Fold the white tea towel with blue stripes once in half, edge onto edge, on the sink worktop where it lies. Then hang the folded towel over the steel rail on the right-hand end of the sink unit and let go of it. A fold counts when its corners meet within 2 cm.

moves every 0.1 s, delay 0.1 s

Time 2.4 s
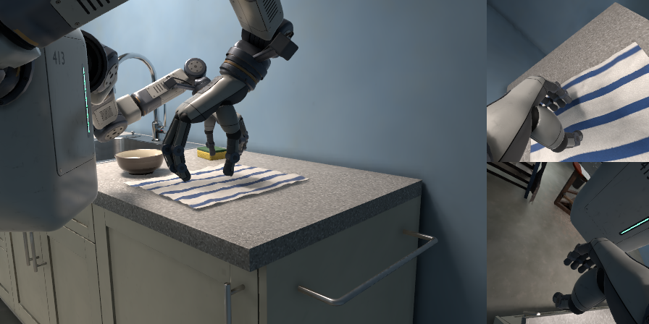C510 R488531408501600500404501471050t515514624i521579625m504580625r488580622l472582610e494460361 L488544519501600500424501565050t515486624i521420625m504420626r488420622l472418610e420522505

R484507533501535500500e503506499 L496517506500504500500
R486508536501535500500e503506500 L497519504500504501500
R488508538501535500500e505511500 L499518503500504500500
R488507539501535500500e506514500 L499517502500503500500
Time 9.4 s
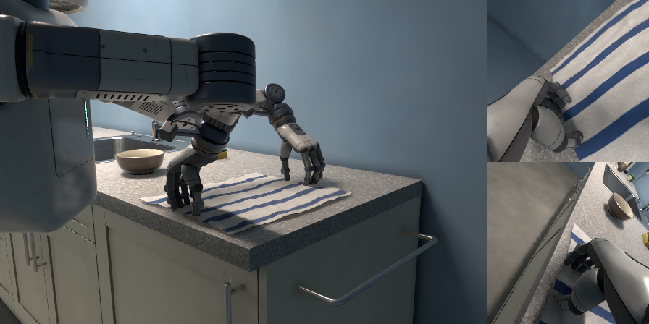C510 R473561458500600500432500573050t515513624i521578625m504580625r488580622l472582610e497497379 L534560516501600500431501572050t515486624i521421625m504421625r488420622l472418610e464518502

Lt500499501
hold
L500505501m500498501
R501505500500500500500 Lt500499500
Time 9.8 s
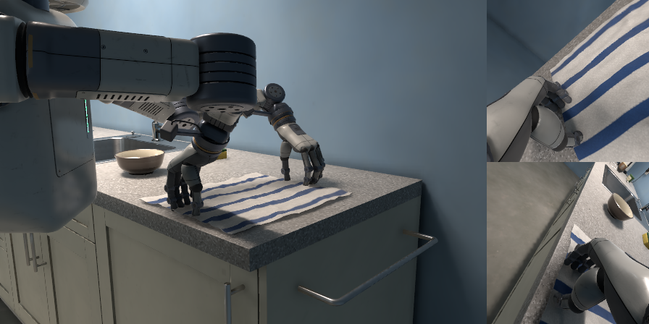C510 R473561458500600500432499573050t515514625i521579626m504580625r488580622l472582610e497497379 L534560516501600500431500573050t515486625i521421625m504421625r488420622l472418610e464518502

Rt501501500 Lt500499500
hold
R501501500
R501496500499500500500 Lm500498501
R500494500i500501499e500502499
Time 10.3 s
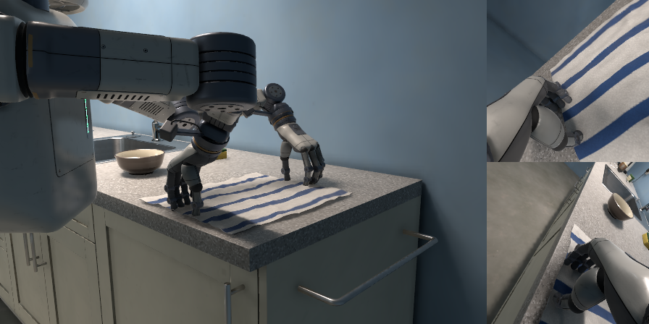C510 R473561458500600500432500573050t515514625i521580626m504580626r488580622l472582610e497497379 L534560516501600500431500573050t515486625i521420625m504421625r488420622l472418610e464518502

R500495500i500500499e500506498 Li500501500
R502498502t500499500i500499500e499506501
R502500505e498507504 Lm499498501
R502500506 Lt499499499
